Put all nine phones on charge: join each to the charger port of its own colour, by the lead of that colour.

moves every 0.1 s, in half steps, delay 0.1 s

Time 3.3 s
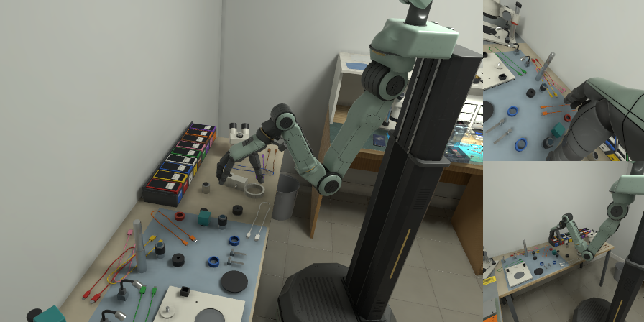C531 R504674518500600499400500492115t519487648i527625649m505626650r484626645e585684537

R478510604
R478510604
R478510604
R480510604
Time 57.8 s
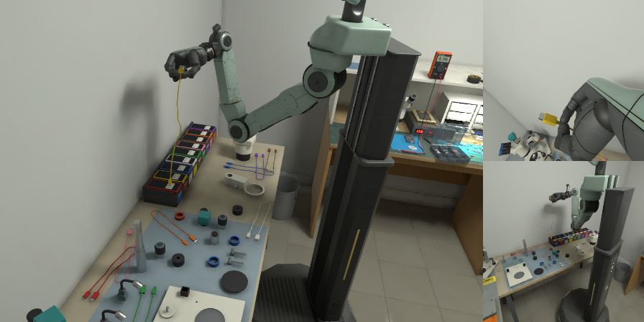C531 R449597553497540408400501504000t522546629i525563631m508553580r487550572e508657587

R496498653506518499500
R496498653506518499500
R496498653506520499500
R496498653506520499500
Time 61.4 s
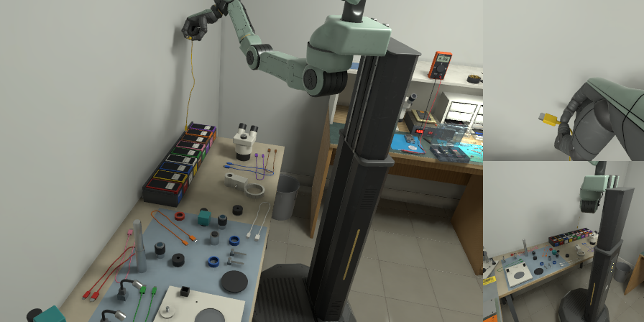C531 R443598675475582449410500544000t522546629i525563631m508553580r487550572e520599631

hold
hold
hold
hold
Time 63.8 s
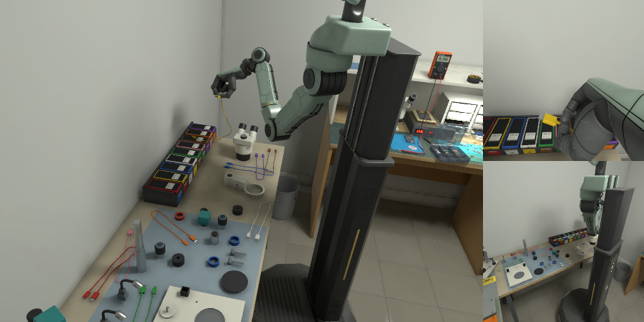C531 R483657645472587460417499556000t522546629i525563631m508553580r487550572e548671598

R564578459504522493500
R555580455506526493500
R549578451506528493500
R545574452503528495500
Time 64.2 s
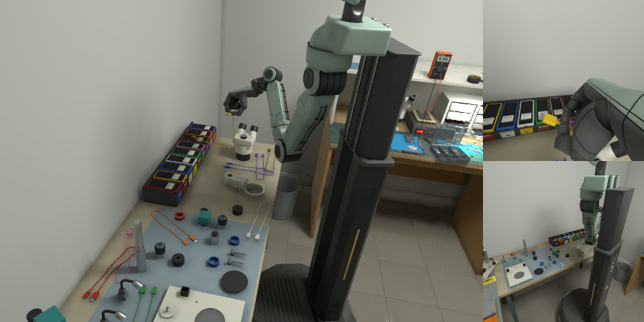C531 R496674635469590469429500571000t522546629i525563631m508553580r487550572e557684576

R540574456503528495500
R534576456504528493500
R521578458504532491500
R508578463504536491500r500500499
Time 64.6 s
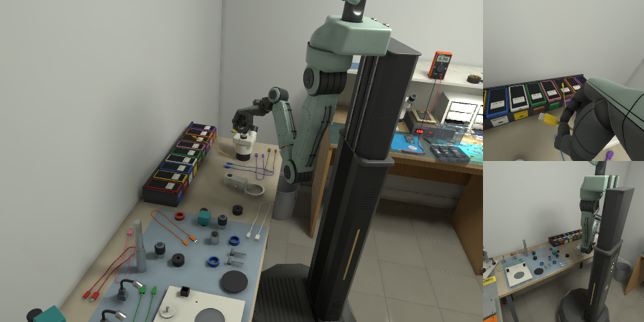C531 R503691626467592479448501585000t522546629i525563631m508553580r487550572e565690549

R497578467504536493500
R490576471504536493500
R483576474504536491500
R479572475504536491500
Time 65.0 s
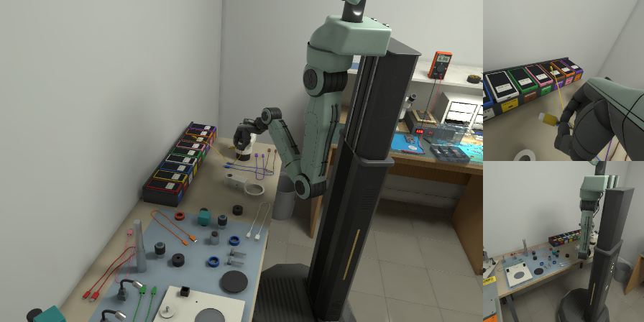C531 R502708620469595490474501596000t522546629i525563631m508553580r487550571e574690532

R472568480502536490500r500500501
R463562484502536490500
R451550489500536490500
R442542494498536491500
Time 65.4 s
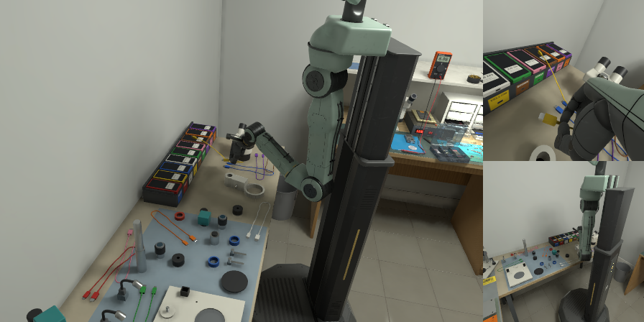C531 R494722617475597499501501600000t522546629i525563631m508553580r487550572e577690534

R433536498498536491500
R428532501498534489500
R430534503498528491500
R440542503497520495500
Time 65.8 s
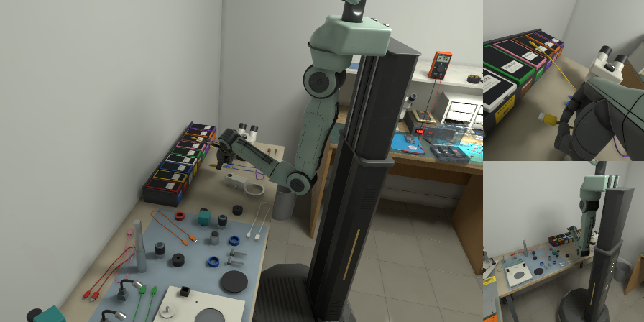C531 R479730617482598504526501596000t522546629i525563631m508553580r487550572e561690545

R454546504498510498500
R464542507
R470532506
R479522504
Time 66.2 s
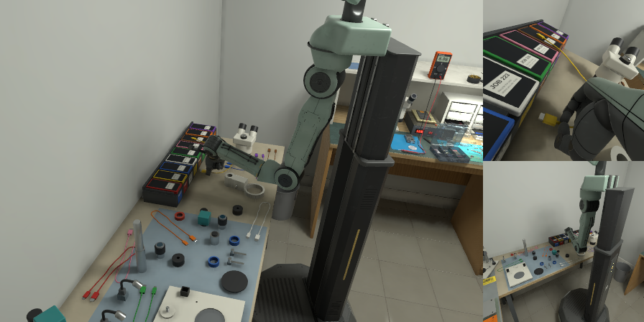C531 R470740618484599504531501595000t522546629i525563631m508553580r487550572e552689549

R487510501
R498504502
R502500500i500497498r500500499
hold
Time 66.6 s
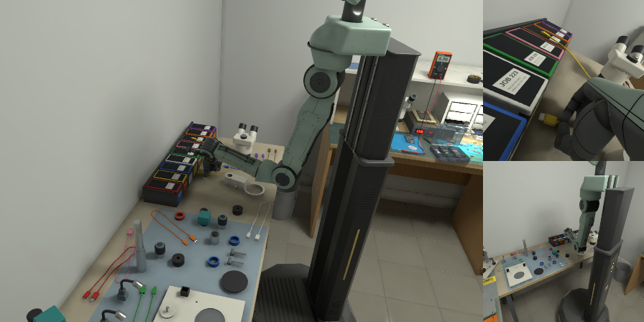C531 R469741618483599504531502595000t522546629i525563631m508553580r487550572e551689549

hold
hold
R496496501500500502500
R494494501499500504500
R491492502501500506500r500500501
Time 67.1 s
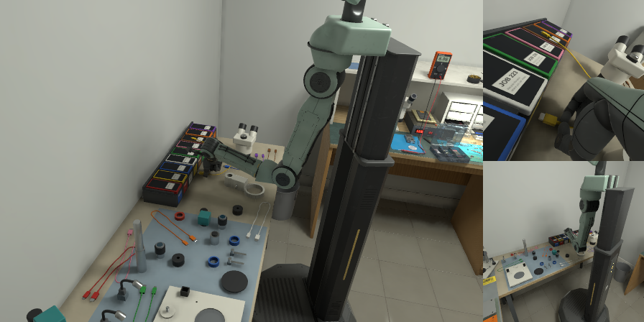C531 R468740618482598504531502595000t522546629i525563631m508553580r487550571e551689549

R494494501501500506500
hold
R500500500
hold
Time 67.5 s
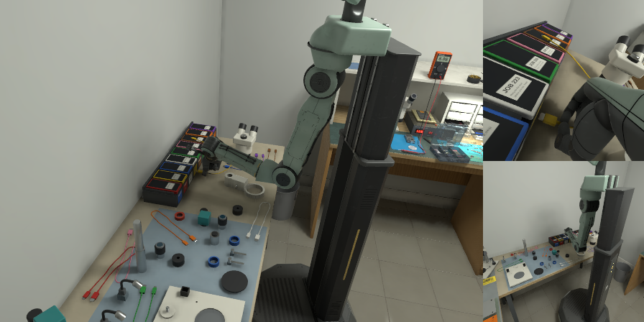C531 R467740619479598504530503595000t522546629i525563631m508553580r487550572e551689549

hold
R496500501
R491500502
R489500502
R491498502
hold
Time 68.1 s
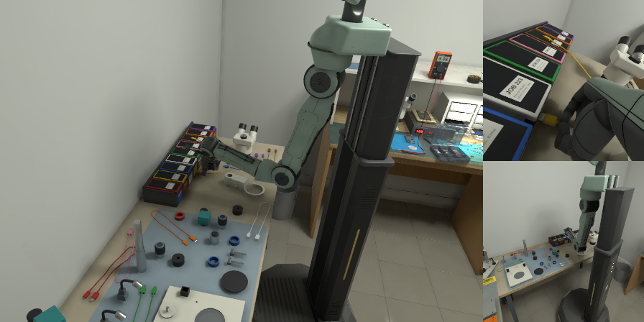C531 R465740619479598504531503595000t522546629i525563631m508553580r487550572e550689550

Rr500500499
Rt501505498i501496498m500500499
Rm500500498r499501497
R496500501t501507497i501494497m500500497
R492500500m500500499r500500499
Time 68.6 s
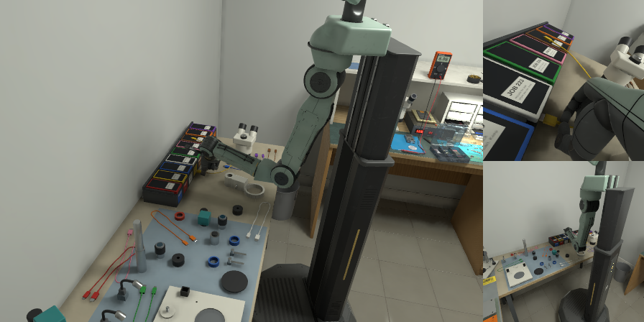C531 R465739619479598504531503595000t522546629i525563631m508553579r486551570e549689550

R489500502t501508496i501493496
R489498502i502492496
Rt502509495i502492495
Ri502491495
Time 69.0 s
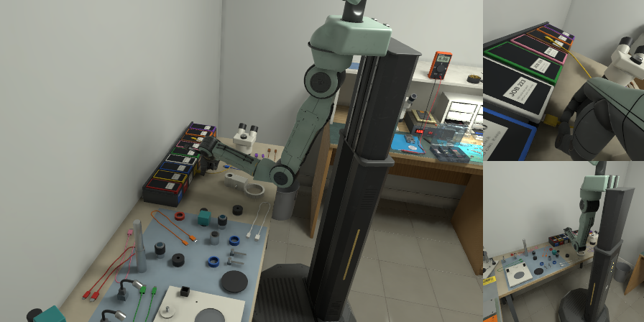C531 R464739619479598504531503595000t521546629i526563631m508553578r487550570e549688550

Rt502510495i501491495
Rt502511494i501490494m500500499r500501499
hold
Rt503512493m500500498
Ri502489494r500500499
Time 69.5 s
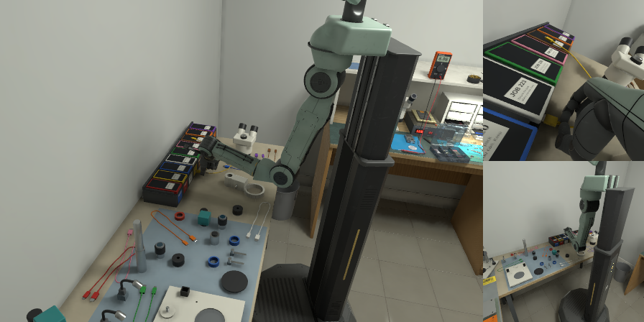C531 R464739619479598504531503595000t521547629i526563631m508553577r487551569e549688550

R494500501
R489500502
R484498501m500501499
R477496501502502502500
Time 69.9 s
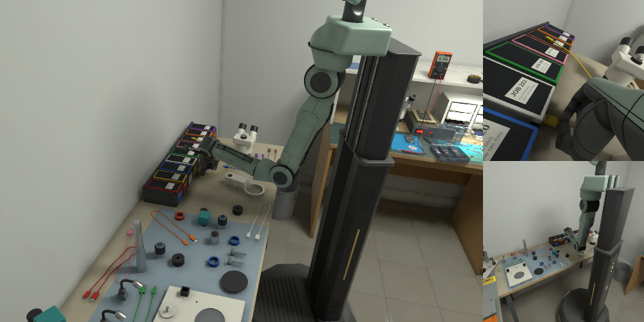C531 R464740619479598504531503595000t521546629i525563631m508554576r487551568e548688551

R475496503
hold
hold
hold
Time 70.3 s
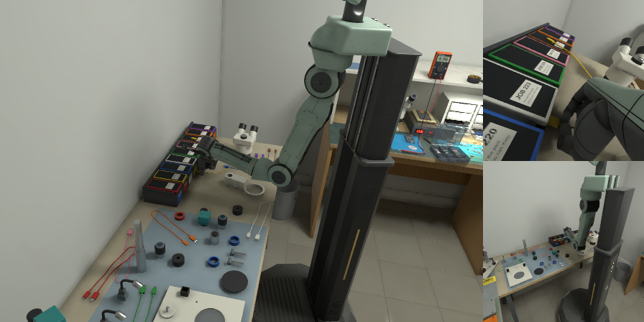C531 R462739620479598504532503595000t518547629i525563631m508554576r487551568e546688551

R490498500t505510494i502491494m500499501
R494498499t505503497i501499497m500498504r500499504
R498500498t504495499i499508499m500500507r500497508
R500500498t504492500i499510500m500500507r500499507
Rt501491501i498510501m500500507r500499507
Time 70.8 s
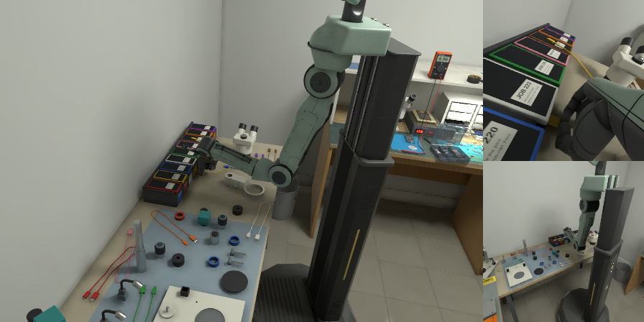C531 R462740619478597505531502595000t522543628i525570630m508553582r487549575e547688551

R502498498t500495501i499505501m500501504r500500505
R504484499m500500503
R511470498m500500503
R522460501i500499500
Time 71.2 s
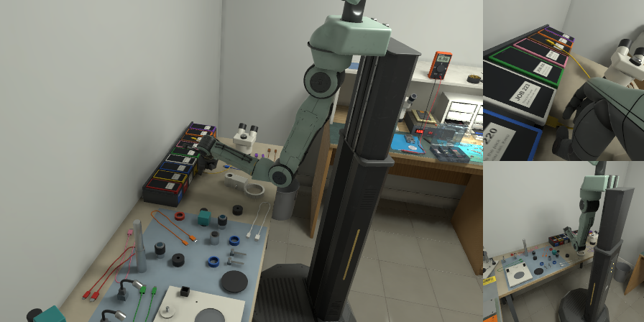C531 R463736619478598505531502595007t522538629i524575631m508553587r487549580e548688550

R531456509500502500500
R513460542503510503500t500501500m500499501
R488466573505516505500
R475468589505518505500
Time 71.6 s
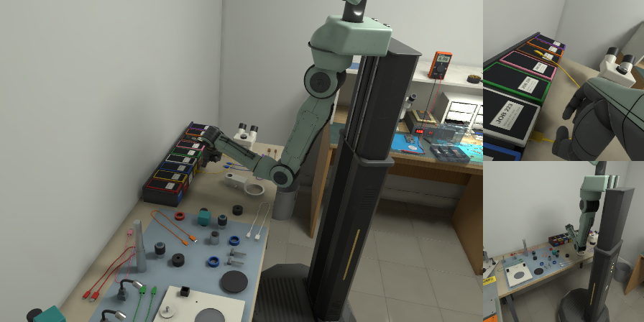C531 R466727628476597508537502593005t522539629i524574631m508552589r487549580e546688553

R474468591505518505500
R475466587505518505500
R477466587505520505500
R477468589505520505500
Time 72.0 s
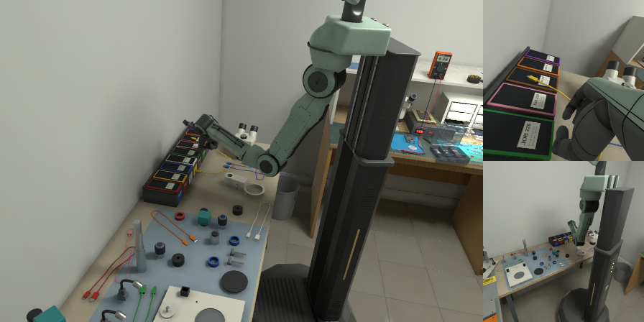C531 R461721645474596513548501587005t522539629i524574631m508552589r487549580e537684561

R475472589505516505500
R476484585505512505500
R477494577503508503500
R483502558
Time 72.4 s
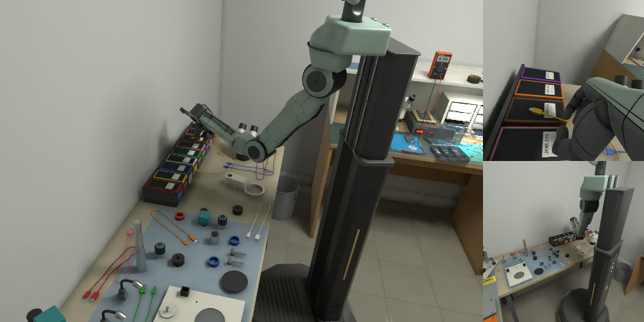C531 R455716667473594519559500581005t522539629i524574631m508552589r487549580e523673576

R490504539502502500500
R496504518
hold
hold
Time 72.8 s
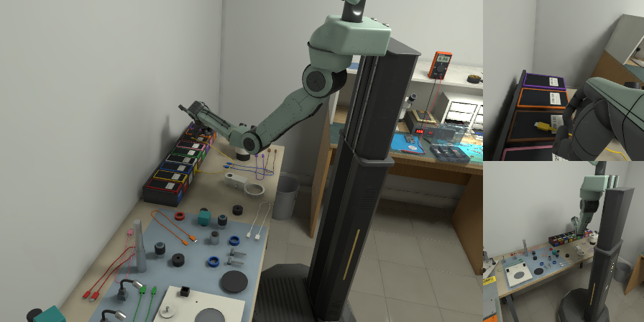C531 R454717672473594520559500580005t522539629i524574631m508552589r487549580e521670580

hold
hold
R495506503500494500500
R490512508500490500500
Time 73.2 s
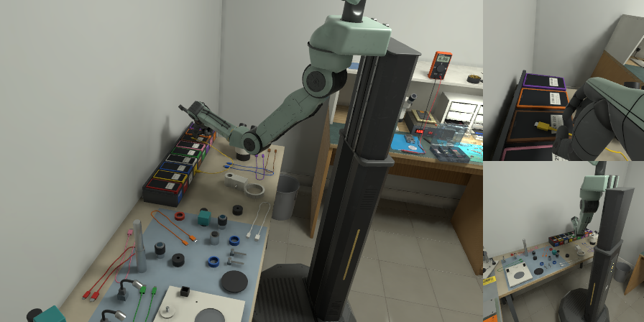C531 R453717672473594520559500581005t522539629i524574631m508552589r487549580e521670580

R490518510500486502500
R489520512502484502500
R494522509502490500500
R497522503500496500500
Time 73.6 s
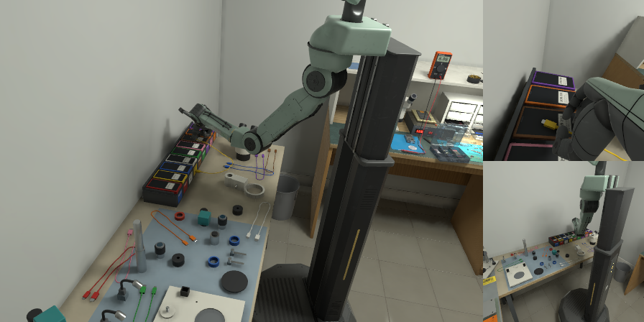C531 R451722675471594517550500587005t522539629i524574631m508552589r487549580e522670581

R498522500
R498518500
hold
hold
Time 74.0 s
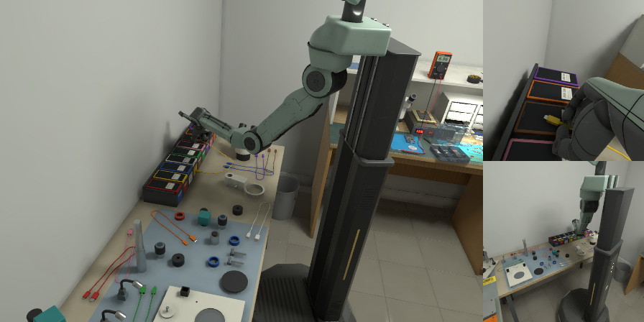C531 R450725675470594517549500587004t522539629i524574631m508552589r487549580e521670581

R502502500i500498500
Rt500504500i501495500
Ri501495500
Ri501494500
Rt500503500i501495500
Ri500495499
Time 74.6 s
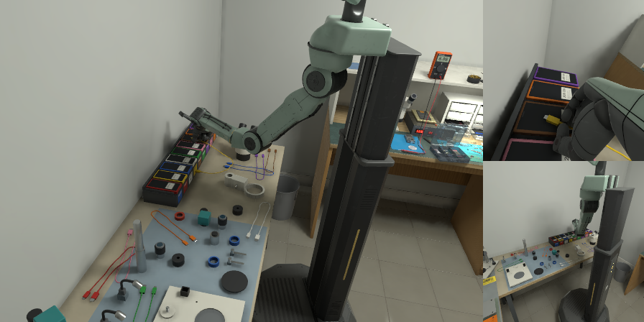C531 R451725675470594517549500587000t523543628i525567631m508552589r487549580e521670581

Rt499503500i500496499
Rt499503500i500497500
Rt500499500i500500501
Rt500501499i500498499r500500499
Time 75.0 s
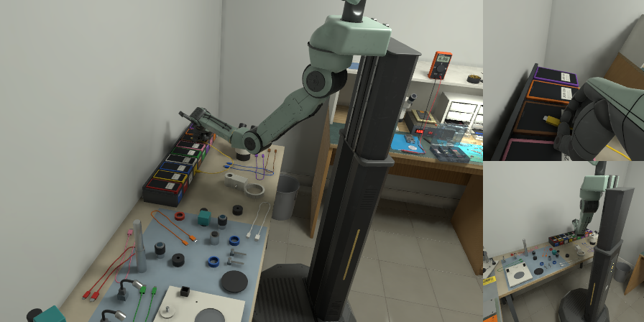C531 R451725675470594517549500587000t522545629i525564631m508552589r487549580e521670581

Rt501503498i501496497m500500497r500500496
Rm500500496
Rt500502500i500498499r500500496
R498498500m500500496r500500497
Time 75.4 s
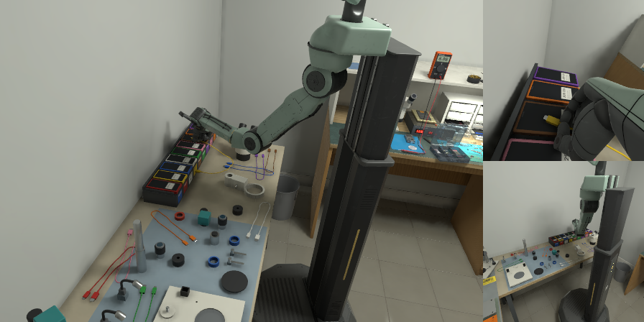C531 R451726675470594517549500587000t523545628i525563630m508552586r487549576e522670581

R498486498m500500496r500500497
R500474492500498500500t500502499r500501497
R503478466500496500500t500503499i500497499m500501498
R507490440500494500500
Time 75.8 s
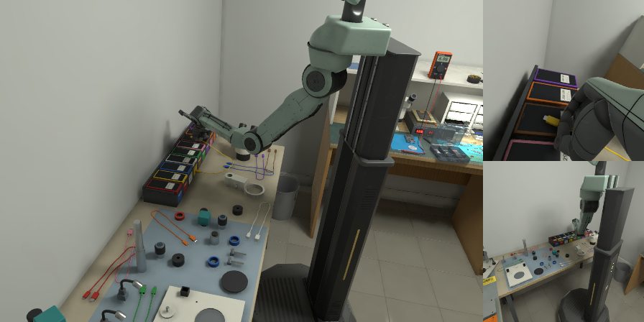C531 R451722673470594517549500587000t522545629i525563631m508552582r487550572e523672578

R510498424500494498500
R509500420498492498500t501504498i501496498m500500499r500500499
R507502422498492498500m500500498r500501498
R507504422498492498500t501505497i501495497m500500497r500501498
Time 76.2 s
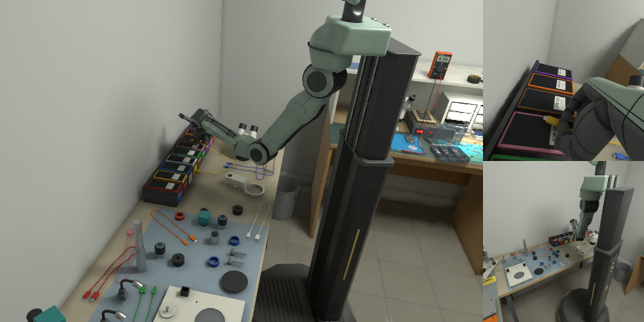C531 R453721657470594515544500590000t522545629i525563631m508553580r487550571e530679568

R509502420498492498500m500500497r500501498
R509502420498492498500t501506497i501494496m500501497r500501498
R509502420498494500500
R509502422498494500500
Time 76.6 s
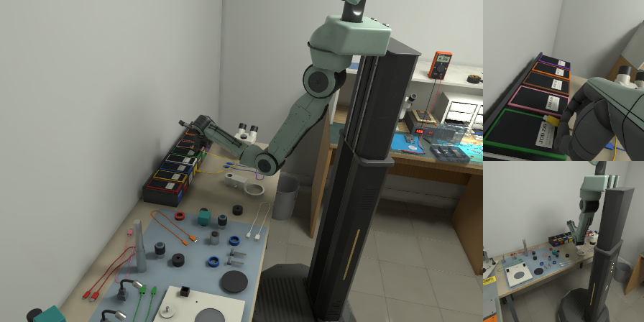C531 R454721639471595513539499592000t523545629i525563631m508554577r487552568e537684558

R507502422498492498500
R507502420498492498500
R509502420498492498500
R509502422498492498500
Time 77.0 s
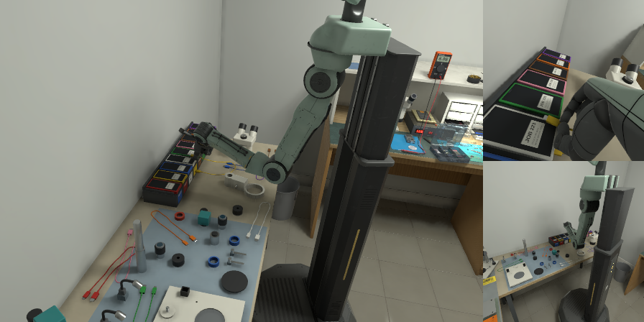C531 R456722621471595511534499594000t523545629i525563631m508554576r487552568e545687551

R507500422498492498500
R507500422498492498500
R509502420498492498500
R507502420498492500500
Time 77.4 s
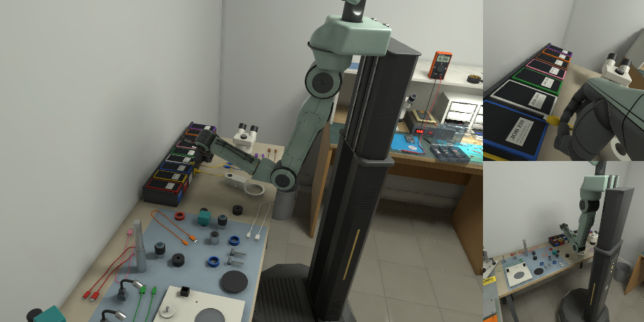C531 R458722604472596509528499596000t523545629i525563631m508554576r487552568e551689545

R507502420498492500500
R508504424498494498500
R503512439498494498500
R497522458
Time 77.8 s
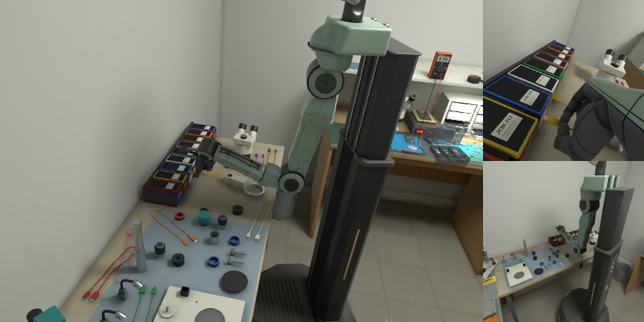C531 R460722587473596508523499597000t523545629i525563631m508554576r487552568e556690542

R494528480498498500500t501505497i501495497r500500499
R493526494t500503498i500497498
R496516501m500499502r500499501
Rt500503499m500499503r500499503
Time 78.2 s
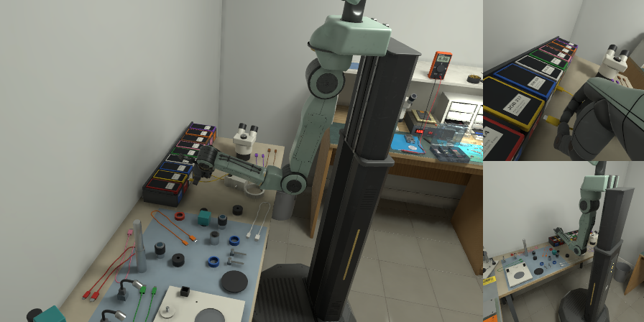C531 R459728583473596507522499598000t523545629i525563631m508554576r487552567e556690542

Rm500499503
Rm500500502r500499503
hold
R498500500t501504498i501497498m500500501
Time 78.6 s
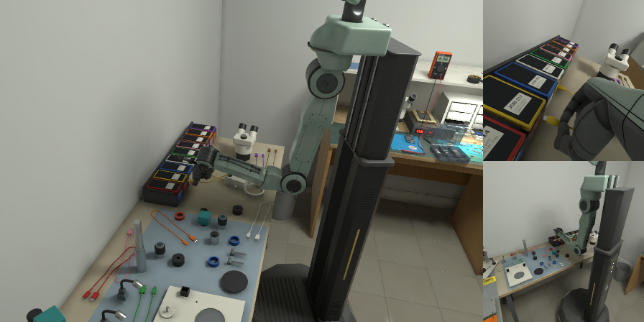C531 R459728583473596507522499598000t522545629i525563631m508553580r487550571e556690542

R494498499499500504500t501505497i501495497m500500499r500501499
R492498500500502508500m500500498r500501497
R491498502501502506500m500501497
R489498502r500501498
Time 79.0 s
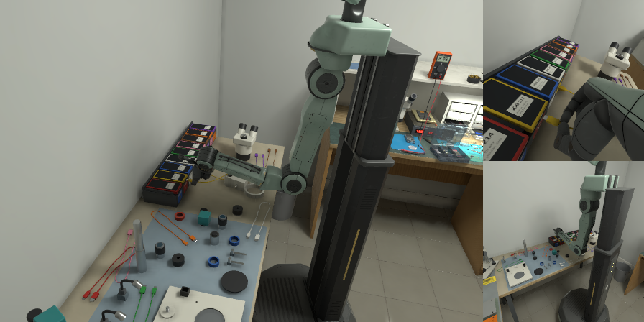C531 R457728583469595507522500597000t523545629i525563631m509553578r487551569e556690542

R487498501m500501498
R487500501
R483498502
R479496504t501507497i501494496r500500499
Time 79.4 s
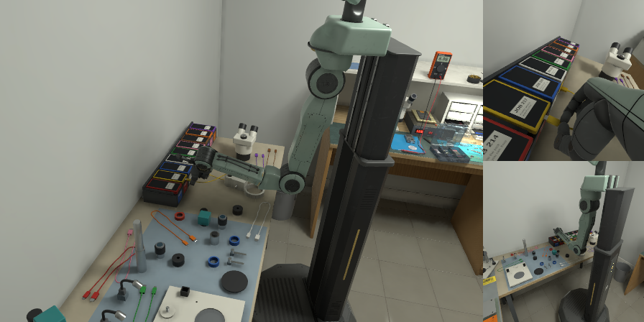C531 R456728583470595507523500597000t522545628i525564631m509554576r487552568e554690542

R477496503i502492496
R481498502t501508496i502491495
Rt501509495
Rt501511495i501489494
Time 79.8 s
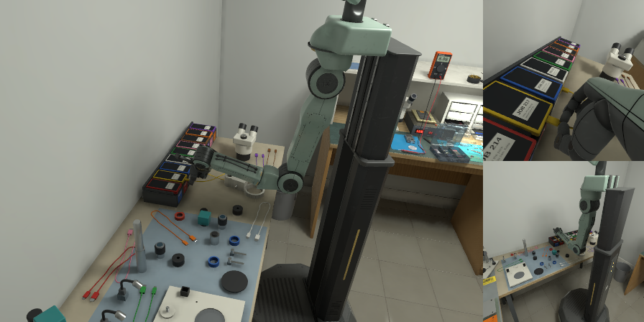C531 R455728584470595507523500597000t523546629i526564631m509554576r487552567e553690542

Rt501511494
R494498499t501507496i501494496m500500502r500499503
R496500499t501499498i500503498m499498508r500499506
R498500500t500493500i499510499m499499508r500496509
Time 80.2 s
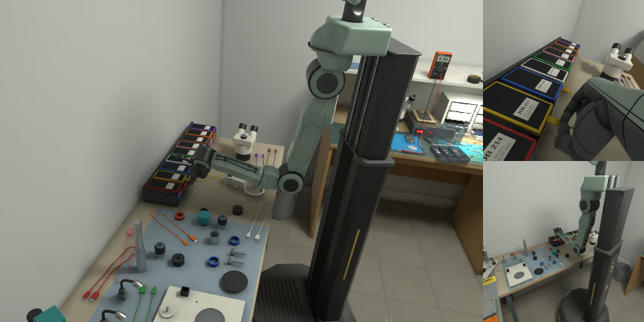C531 R454728583469595507523500597000t522546628i525564630m508554579r487551570e553690542

R500500498t500492500i499511500r500497508
R502500498t500493501i499509501m500500503r500499506
R502498500i499503501m500500503
R504484501t500500501i500499500
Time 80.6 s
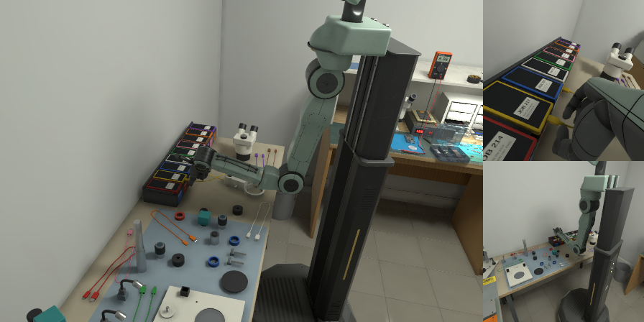C531 R455728583469595507522500597007t522538628i524575630m508553585r487548579e554690542

R511472498i500499500m500500503r500500501
R524464493500498500500t500501500i500499500
R534462487500492500500m500500502
R524474476500482502500m500500502
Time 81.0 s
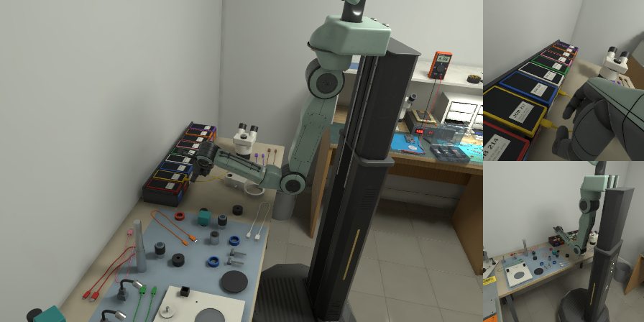C531 R458721582469595507521500598006t522539629i524575631m508553588r487548580e556690542

R509490469499472504500
R501500467499468504500
R497502467500466502500
R497500467499466504500
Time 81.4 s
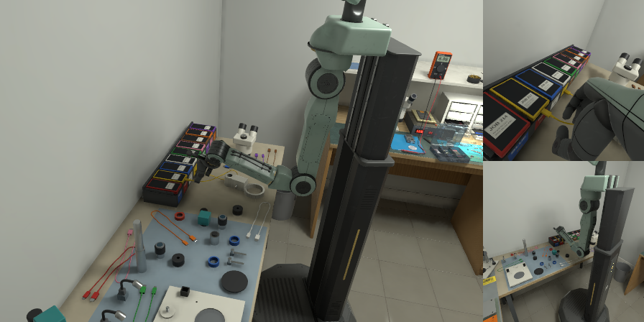C531 R460719575466594499500501600005t522539629i524574631m508553590r487548580e565691541

R497498469499466504500
R499500469499466504500
R497500467499466504500
R496504462499466504500
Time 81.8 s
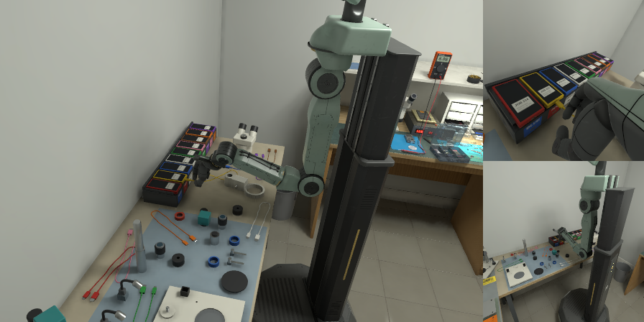C531 R459719567466593489471500596005t522539629i524574631m508553590r487548580e574691541

R495506456499466504500
R495516446497472503500
R493522437497478503500
R495522448500486502500
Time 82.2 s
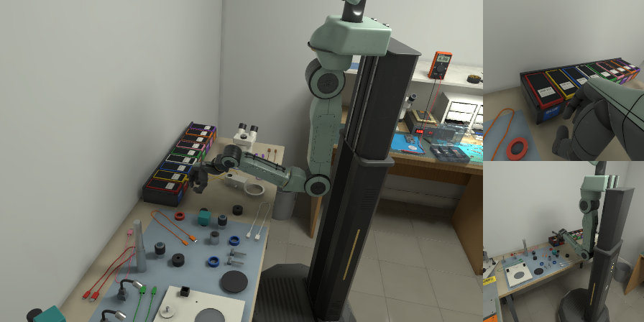C531 R458722554467592481451500587005t522539629i524574631m508553590r487548580e579690541

R497516465
R499508484
R499504496
hold
